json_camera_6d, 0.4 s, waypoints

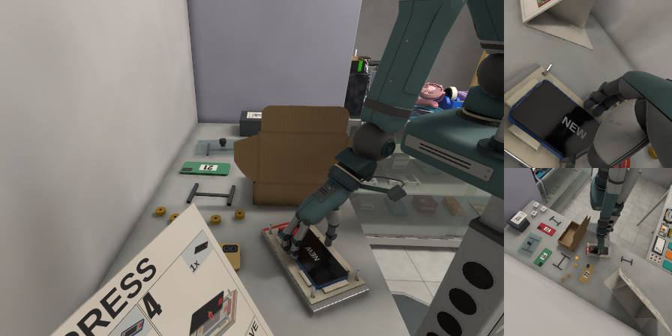R 122 158 566, -3 89 45, -93 14 -34, 71, tips 13 6 125, 22 92 126, 3 92 126. Base. Camera 452, 1 -87 -49
{"arm": {"position": [0.122, 0.158, 0.566], "rotation": [0.371, 0.424, -0.826, -0.928, 0.142, -0.344], "gripper": 0.071, "thumb": [0.013, 0.006, 0.125], "index": [0.022, 0.092, 0.126], "middle": [0.003, 0.092, 0.126]}, "base": [0.000, 0.000, 0.000]}

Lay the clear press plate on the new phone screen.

{"arm": {"position": [0.121, 0.139, 0.555], "rotation": [0.370, 0.425, -0.826, -0.928, 0.142, -0.343], "gripper": 0.077, "thumb": [0.015, 0.001, 0.125], "index": [0.021, 0.093, 0.126], "middle": [0.003, 0.093, 0.126]}, "base": [0.000, 0.000, 0.000]}
